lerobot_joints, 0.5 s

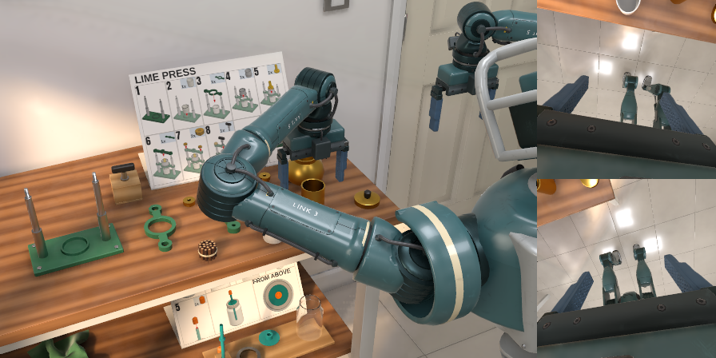R joints 126 28 -97 96 -58 97 -112, 407 -90 328, 0 0 -100, 0 -100 0, 110. L joints 115 53 -98 108 -72 97 -125, 421 232 246, 0 0 -100, 0 -100 0, 110. Torso joints 400. Base. Camera -574 694 993, 78 -29 -56, -35 -93 -1
{"right_j1.pos": 126.0, "right_j2.pos": 28.4, "right_j3.pos": -97.0, "right_j4.pos": 96.3, "right_j5.pos": -57.6, "right_j6.pos": 96.9, "right_j7.pos": -112.0, "right_grip.pos": 100, "left_j1.pos": 115.3, "left_j2.pos": 52.7, "left_j3.pos": -97.7, "left_j4.pos": 107.5, "left_j5.pos": -71.7, "left_j6.pos": 97.3, "left_j7.pos": -125.0, "left_grip.pos": 100, "t1.pos": 400.0, "forward.pos": 0.0, "left.pos": 0.0, "turn_left.pos": 0.0}

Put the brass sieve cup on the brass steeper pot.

{"right_j1.pos": 125.9, "right_j2.pos": 28.4, "right_j3.pos": -97.0, "right_j4.pos": 96.3, "right_j5.pos": -57.6, "right_j6.pos": 96.9, "right_j7.pos": -112.0, "right_grip.pos": 100, "left_j1.pos": 115.3, "left_j2.pos": 52.7, "left_j3.pos": -97.7, "left_j4.pos": 107.5, "left_j5.pos": -71.7, "left_j6.pos": 97.3, "left_j7.pos": -125.0, "left_grip.pos": 100, "t1.pos": 400.0, "forward.pos": 24.4, "left.pos": -49.4, "turn_left.pos": 5.0}
